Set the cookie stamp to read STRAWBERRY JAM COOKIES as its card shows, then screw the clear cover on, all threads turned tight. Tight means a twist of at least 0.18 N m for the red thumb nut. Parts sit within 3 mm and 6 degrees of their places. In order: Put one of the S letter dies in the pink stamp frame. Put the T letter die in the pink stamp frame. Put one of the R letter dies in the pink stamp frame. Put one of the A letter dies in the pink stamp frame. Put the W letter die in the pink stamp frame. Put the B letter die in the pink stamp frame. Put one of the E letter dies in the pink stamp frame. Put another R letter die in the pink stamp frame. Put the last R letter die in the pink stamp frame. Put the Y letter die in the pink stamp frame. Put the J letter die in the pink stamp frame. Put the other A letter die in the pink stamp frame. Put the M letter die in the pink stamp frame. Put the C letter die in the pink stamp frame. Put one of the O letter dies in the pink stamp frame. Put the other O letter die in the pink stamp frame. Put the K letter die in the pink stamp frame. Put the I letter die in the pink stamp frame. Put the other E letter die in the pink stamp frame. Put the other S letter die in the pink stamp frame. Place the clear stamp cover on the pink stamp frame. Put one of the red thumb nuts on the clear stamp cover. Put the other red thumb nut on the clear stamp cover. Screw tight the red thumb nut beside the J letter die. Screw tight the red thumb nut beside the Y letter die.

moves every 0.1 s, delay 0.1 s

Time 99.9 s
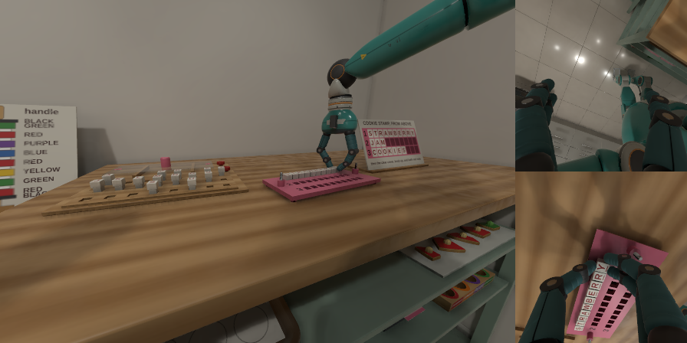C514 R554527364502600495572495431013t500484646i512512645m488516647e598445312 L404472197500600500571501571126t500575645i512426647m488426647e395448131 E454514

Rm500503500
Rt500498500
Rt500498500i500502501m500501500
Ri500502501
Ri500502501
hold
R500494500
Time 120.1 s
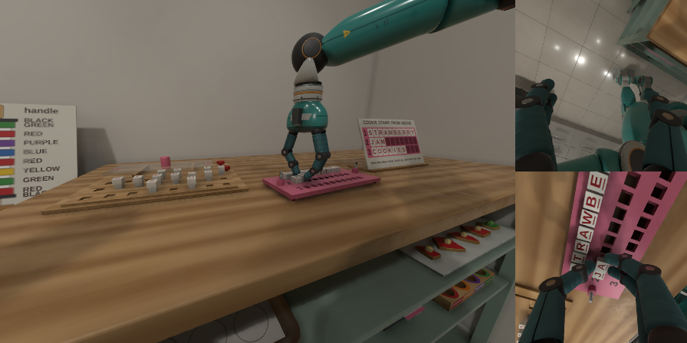C514 R524526340501600498572498430015t500483646i512513645m488517647e592447318 L404471197500600500571501571126t500575645i512426647m488426647e395448131 E454514

Rt500498500
Rt500498500m500501500
R500500499
hold
R500495499t500498501
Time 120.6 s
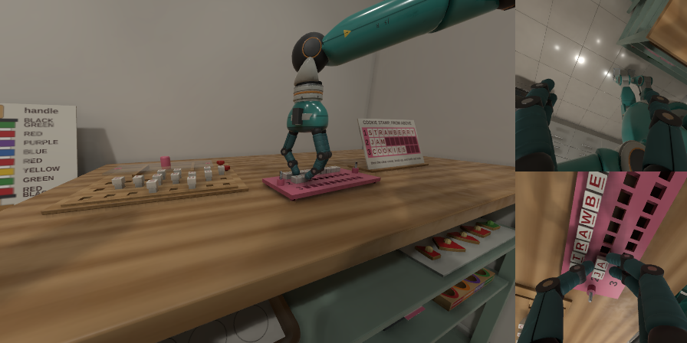C514 R524526340501600498572498430019t500481645i512515645m488519646e592447318 L404471197500600500571501571126t500575645i512426647m488426647e395448131 E454514

R498486499t500499500
R487481499t500499500i500503500m500501500
R470483499t500499500i500504501
R456488499500502500500
R450494498500504500500
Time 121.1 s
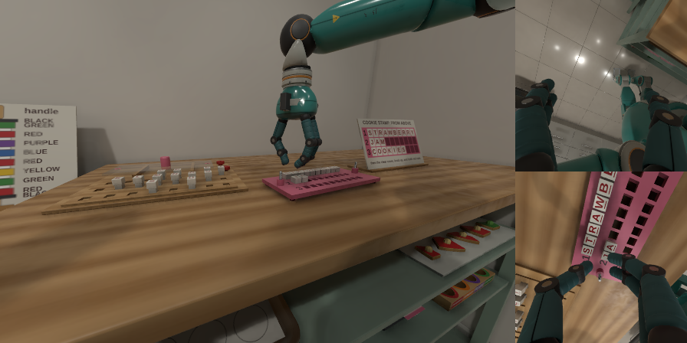C514 R516518339500600498572499430022t500479645i512518646m488520646e589447321 L404471197500600500571501571126t500575645i512426647m488426647e395448131 E454514

R448498498500505500500e455508528
R448499498500505500500i500501500e451508525
R448499498501504500500
R448501497501503501500
R448500498501503501500
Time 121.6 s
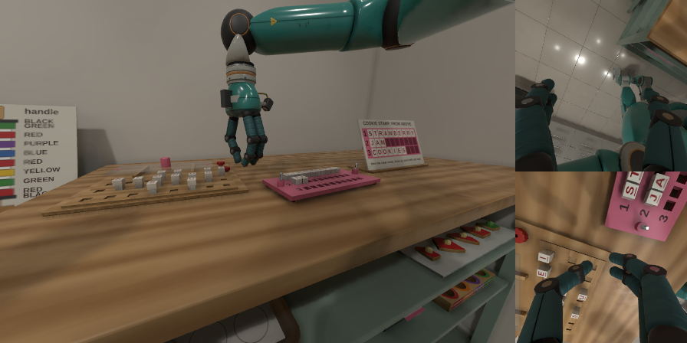C514 R487518339501600499566498425023t500479645i512519646m488520646e564453336 L404472197500600499571501571126t500575645i512426647m488426647e395448131 E454514

R448500498500503501500
R449500498500503501500
R449500498501504500500e450502500
R454500498501504500500e453500497
R461500498501504501500e463503496
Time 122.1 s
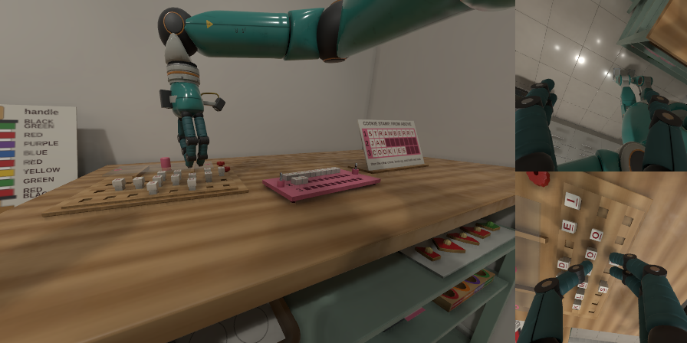C514 R459518338501600499561499420024t500479645i512520646m488520646e536458340 L405472197499600500571501571126t500575645i512426647m488426647e395448131 E454514

R469503499
R473502500
R479507499
R486510499
R493510500
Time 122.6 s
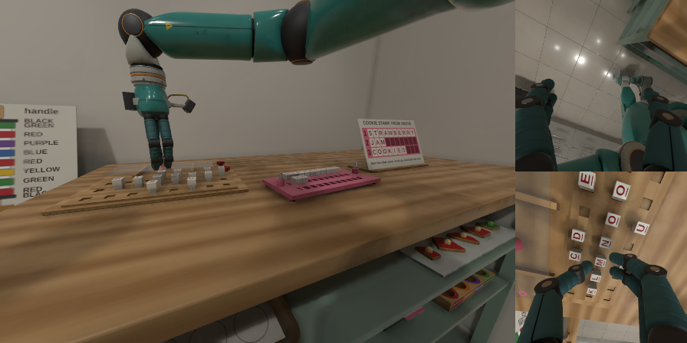C514 R444520338500600500558500419024t500479645i512520646m488520646e520459338 L404471197500600500571501571126t500575645i512426647m488426647e395448131 E454514

hold
hold
hold
R500500500
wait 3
R500504500
R501508500500501500500
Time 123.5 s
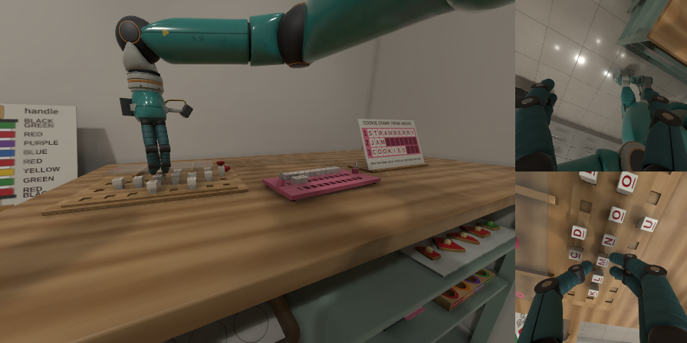C514 R443522338500600500558500419024t500479645i512520646m488520646e518461338 L404471197500600500571501571126t500575645i512426647m488426647e395448131 E454514

R501509500
R500508500t500504500i500497500m500496500
R500506500i500496500m500495500
R500503500t500505500i500496500
R500501500t500504500i500496500m500496500
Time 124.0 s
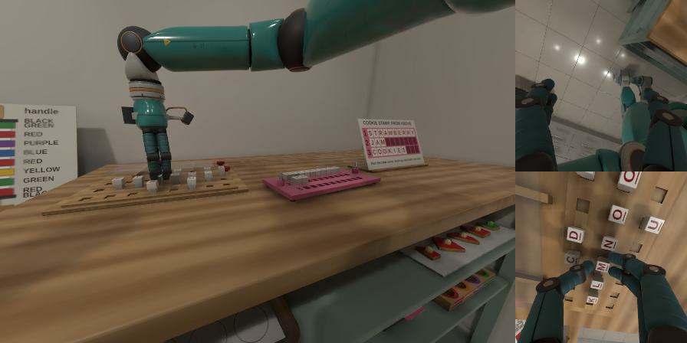C514 R444526338500600500558500418019t500482645i512518646m488517646e518463338 L404471197500600500571501571126t500575645i512426647m488426647e395448131 E454514

R500499500i500499500m500498500
R501490500t500504498i500498499m500496498
R504480500
R519476501t500505498i500497499m500494498
R536478502500499499500
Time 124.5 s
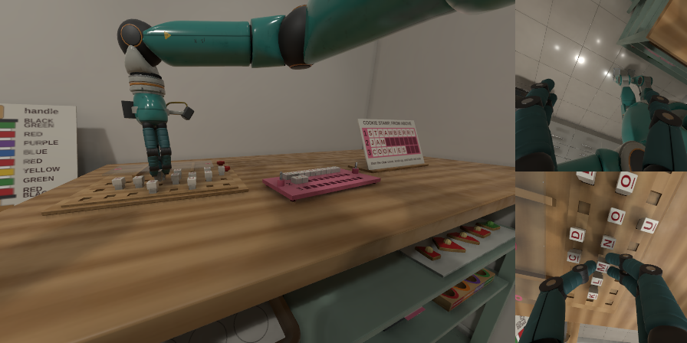C514 R444522338500600500558500418013t500485645i512514646m488516646e519461338 L404471197500600500571501571126t500575645i512426647m488426647e395448131 E454514

R548486504499497500500
R553495504499495500500
R555500504499495499500
R554500503499496499500
R554500504499496499500e553490492
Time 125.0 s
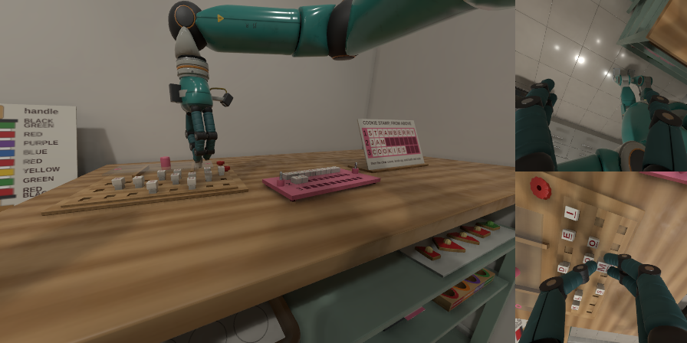C514 R469515339500600499562500422011t500486645i512512645m488516647e544456340 L404471197500600500571500571126t500575645i512426647m488426647e395448131 E454514

R555500504499496499500
R555500504499497499500
R555501504499497499500
R555500503499496500500
R553500503500496500500
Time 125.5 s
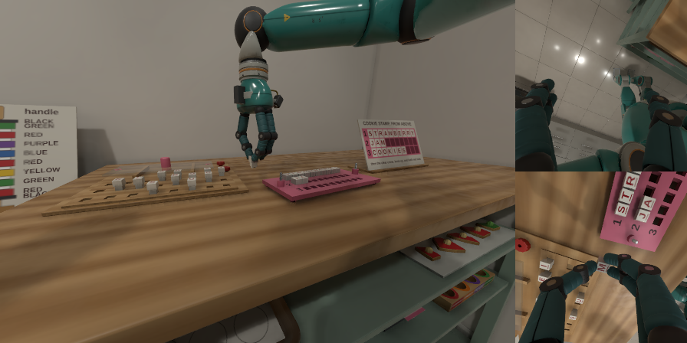C514 R496516340500600498567499426011t500486645i512512645m488516647e573452332 L404472197500600500571500571126t500575645i512426647m488426647e395448131 E454514

R547500503500496499500
R540501503499496499500
R532503503
R526506502
R518509501500500499500
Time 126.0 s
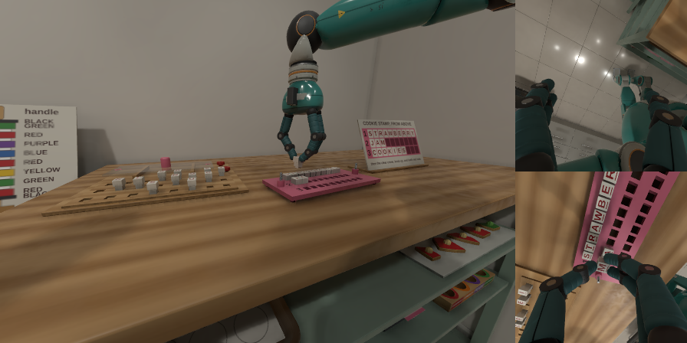C514 R522516342501600498572498431011t500486645i512512645m488516647e592446318 L404472197500600500571500571126t500575645i512426647m488426647e395448131 E454514

R511511501
R505508501
hold
hold
hold
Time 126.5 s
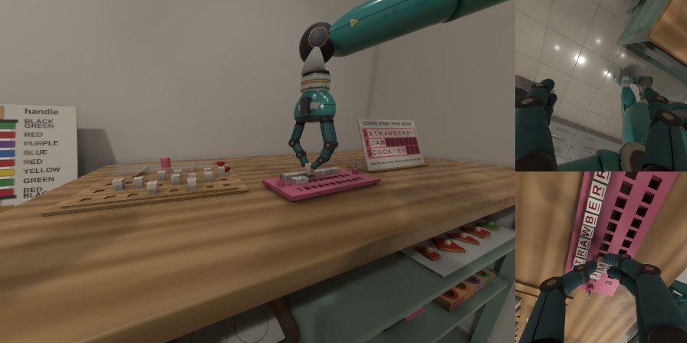C514 R529520342501600498572497431011t500486645i512512645m488516647e595445314 L404472197500600500571501571126t500575645i512426647m488426647e395448131 E454514

hold
R500500500
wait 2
R500501500
R499503500499499500500
R499505500t500503499m500493497
R499505500499500500500
R499505500
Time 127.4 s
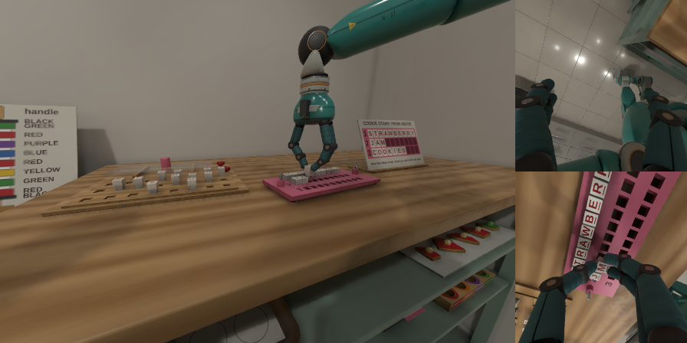C514 R529522342501600496573496432011t500485645i512512645m488515646e594445315 L404472197500600500571501571126t500575645i512426647m488426647e395448131 E454514

R500505500
R500505500
R500504500
R500504500
R500505500
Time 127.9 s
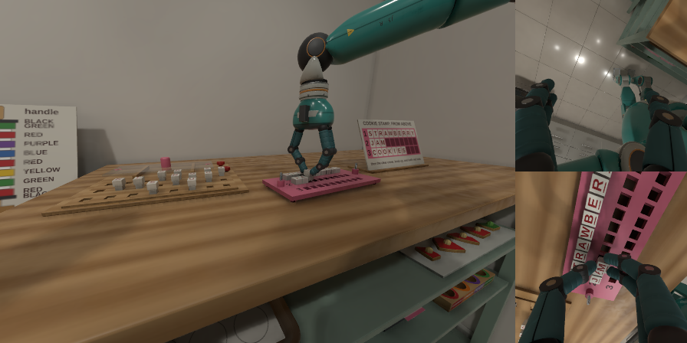C514 R529524342501600496573496431011t500485645i512512645m488515646e594445316 L404472197500600500571501571126t500575645i512426647m488426647e395448131 E454514

R500505500
R500505500
R500504500
hold
hold
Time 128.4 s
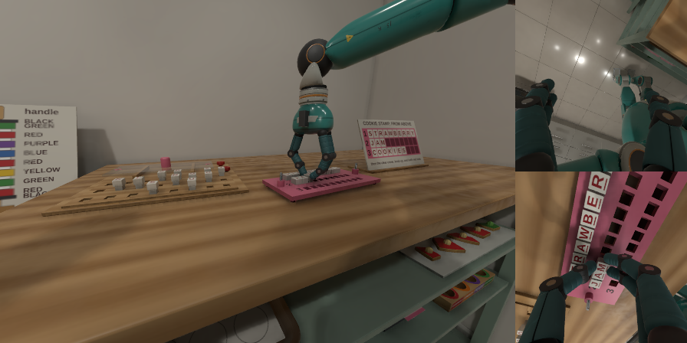C514 R529527342501600496573496431011t500485645i512512645m488515646e593446316 L404472197500600500571501571126t500575645i512426647m488426647e395448131 E454514

hold
Rt500502499m500497499
Rt500501500m500499500
Rt500498500i500502500m500501500
Rt500497500i500503500m500502500
hold
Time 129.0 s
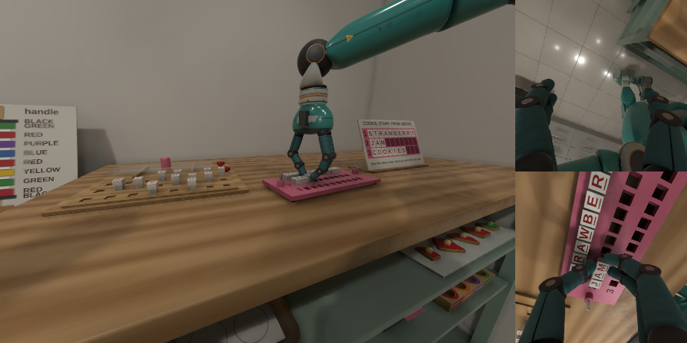C514 R529527342501600496573496431014t500484645i512513645m488517646e593446316 L404472197500600500571501571126t500575645i512426647m488426647e395448131 E454514

Rt500499500
R500499499
hold
R499494499t500499500i500502501
R497485499i500503501e502503499
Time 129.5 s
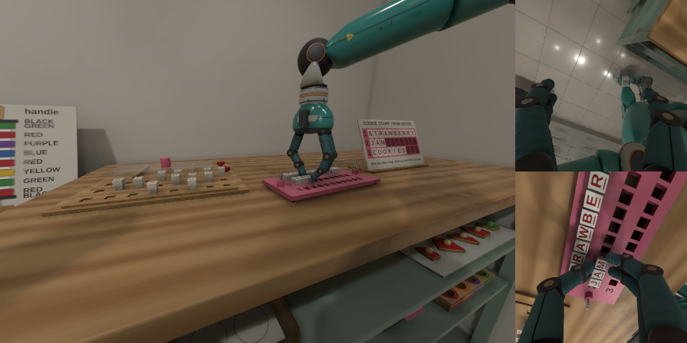C514 R529526342501600496573496431017t500482645i512515645m488518646e594446316 L404472197500600500571501571126t500575645i512426647m488426647e395448131 E454514

R485480500t500497500i500504501m500502500
R466482502500501500500
R453489503500502500500i500503500
R446495504501504500500
R445498504501505500500i500501500
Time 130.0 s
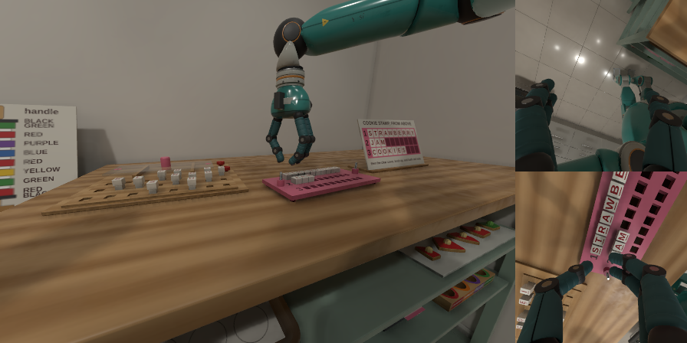C514 R513518343501600497571497430023t500479645i512519646m488519646e586448324 L404471197500600500571501571126t500575645i512426647m488426647e395448131 E454514

R445499504501504501500
R444500503501504501500
R444500503501504501500e449508517
R445500503501503500500e447506513
R445499504501503500500e446508509
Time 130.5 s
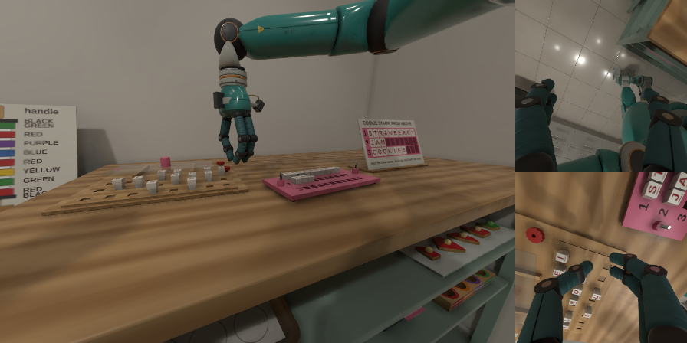C514 R482518345501600498565498424023t500479645i512520646m488520646e559455338 L404472197500600500571501571126t500575645i512426647m488426647e395448131 E454514

R445500504501503501500e446508505
R445501503501504501500e447505500
R449499503501504501500
R456500503502504501500
R464504502501503500500
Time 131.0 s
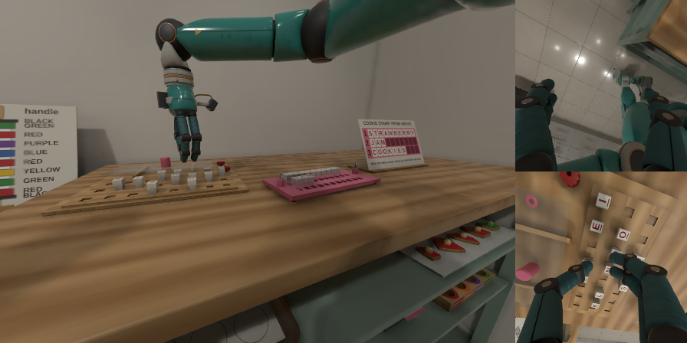C514 R453518348500600499560499420023t500479645i512520646m488520646e530458340 L404472197500600500571501571126t500575645i512426647m488426647e395448131 E454514

R469503502501502501500
R477507502
R485511501
R492510501
hold
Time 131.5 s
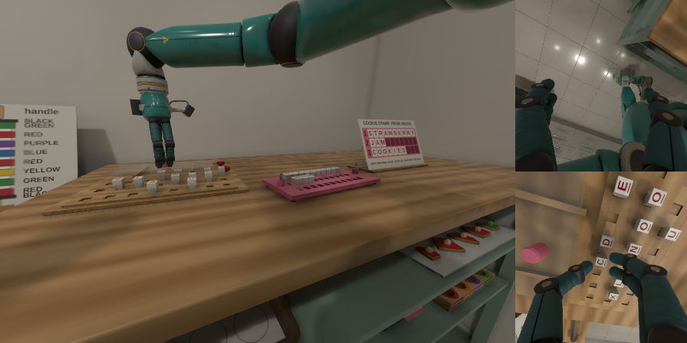C514 R440521349500600500558500418023t500479645i512520646m488520646e514461336 L404472197500600500571501571126t500575645i512426647m488426647e395448131 E454514

hold
hold
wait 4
R500504500
R500508500500499500500
R500510499
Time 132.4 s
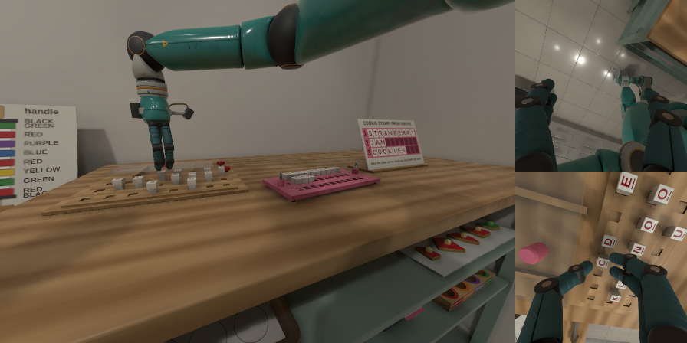C514 R440523349500600500558500419023t500479645i512520646m488520646e514462336 L404472197500600500571501571126t500575645i512426647m488426647e395448131 E454514

R500508500t500503500i500497500m500496500
R500506500t500504500i500496500
Rm500495500
R500502500t500504500i500496500m500496500
R500499500t500501500i500499500m500499500
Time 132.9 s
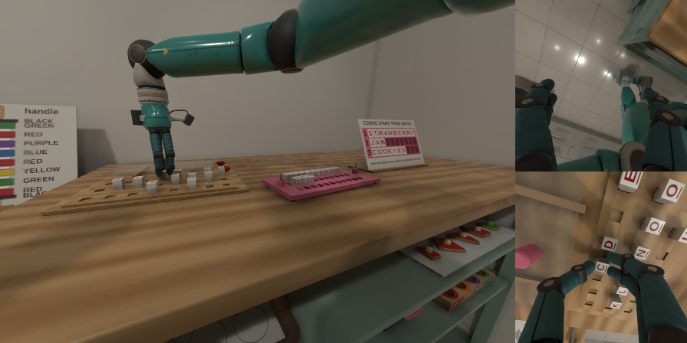C514 R440526349500600500559500419017t500483645i512517646m488516646e514464336 L404472197500600500571501571126t500575645i512426647m488426647e395448131 E454514

R500490500t500503499i500498500m500497499
R504479499t500503498i500498499m500496498
R519474496t500505498i500497499m500495498
R536476493t500504499
R548486491499497499500
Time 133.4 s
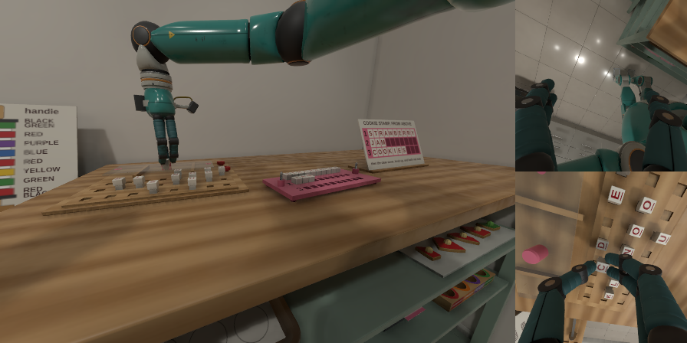C514 R446517347499600501559501419012t500485644i512513645m488515646e518460337 L404472197500600500571500571126t500575645i512426647m488426647e395448131 E454514

R553495490499495499500
R555500489499495499500
R555500488499496499500
R555500489499496499500
R555500489498497500500
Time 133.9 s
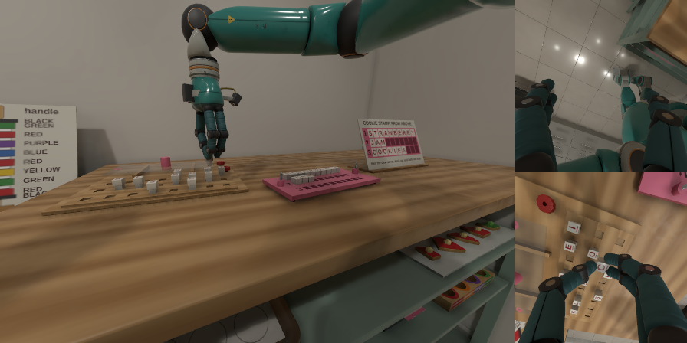C514 R474515341500600500565500424012t500485645i512512645m488515646e546456340 L404472197500600500571500571126t500575645i512426647m488426647e395448131 E454514

R555501489498497500500
R555501489499496499500
R555500489499496499500
R553500489499497499500
R546501490499497499500
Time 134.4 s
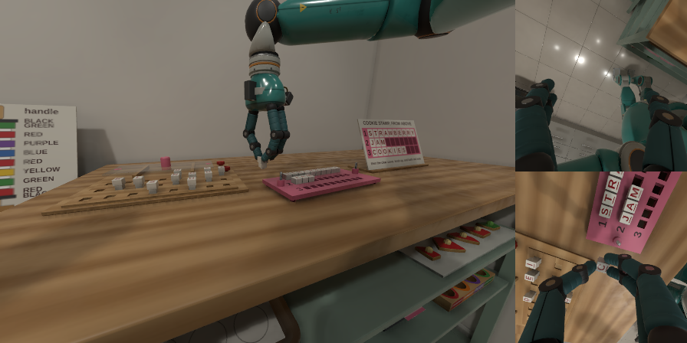C514 R504515335500600498569499428012t500485645i512512645m488515646e576451331 L404472197500600500571500571126t500575645i512426647m488426647e395448131 E454514

R539502492499496499500
R532503494
R526506495
R517511496e513499488
R509513498
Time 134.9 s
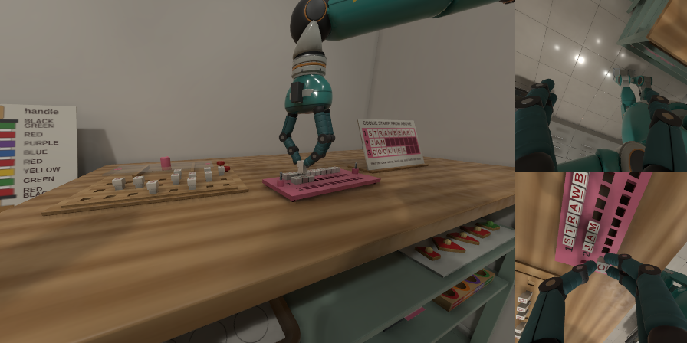C514 R523517330501600498572498431012t500485645i512512645m488515646e593445317 L404472197500600500571500571126t500575645i512426647m488426647e395448131 E454514

R504508500
hold
hold
R500500500
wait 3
R500501500
R500504499501499501500
